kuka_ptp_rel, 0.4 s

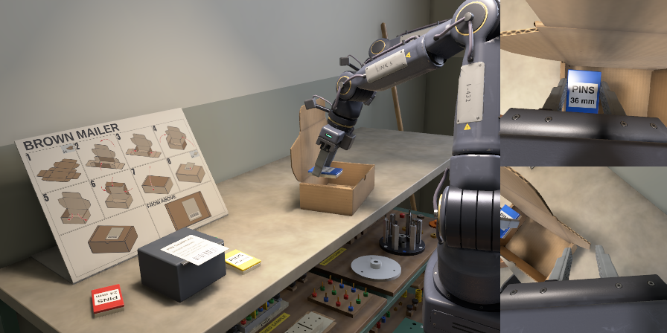R joints -21 14 -26 90 18 55 -63, 530 -197 1033, 39 43 -81, 74 -67 0, 36. L joints -80 43 -62 100 10 47 27, 467 22 953, 37 6 -93, 14 -99 -1, 49. Torso joints 422. Base. Camera -99 1005 1297, 61 -74 -28, -78 -62 -5

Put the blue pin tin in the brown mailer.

R: PTP_REL {A1 -0.03, A2 -0.06, A3 0.00, A4 0.03, A5 -0.03, A6 0.00, A7 0.02}
L: PTP_REL {A1 0.30, A2 1.08, A3 0.17, A4 -1.04, A5 0.55, A6 0.70, A7 0.53}
L: GRIP(43.4)
